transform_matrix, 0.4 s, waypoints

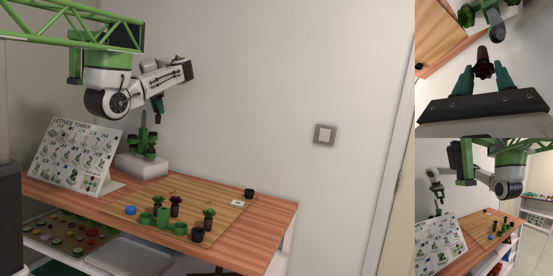R 925 199 331, 30 -15 -94, 44 90 0, 44. Base. Camera -458 -707 570, 89 40 -21, 43 -90 10
matrix: -0.847 0.439 0.300 0.925 0.414 0.899 -0.146 0.199 -0.333 0.000 -0.943 0.331; gripper: 0.044
base: 0.000 0.000 0.000

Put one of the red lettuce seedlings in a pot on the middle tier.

matrix: -0.907 0.269 0.324 0.949 0.252 0.963 -0.095 0.240 -0.338 -0.004 -0.941 0.300
